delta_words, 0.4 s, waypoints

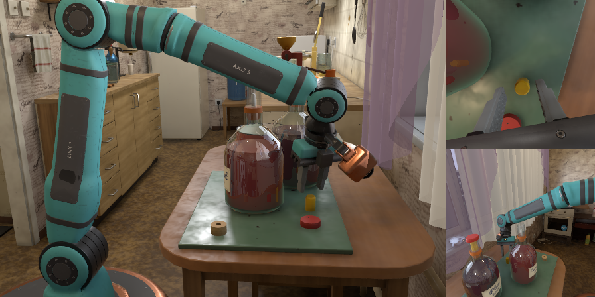R 202 365 988, -8 97 24, 95 0 32, 42. Camera 442, -1 26 97, 100 3 0

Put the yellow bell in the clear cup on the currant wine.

R down 24
